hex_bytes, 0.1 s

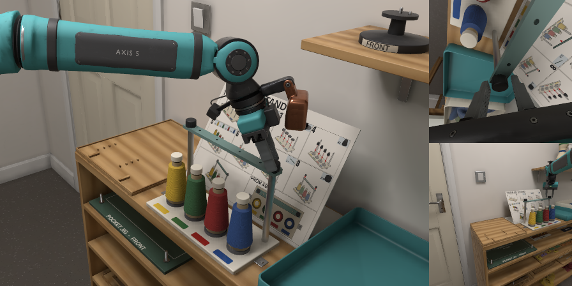R 136 429 767, 41 91 -10, 21 1 98, 36. Camera 648, 2 46 89, 100 -4 0

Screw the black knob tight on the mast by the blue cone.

8067FB80071C7FF631AC7
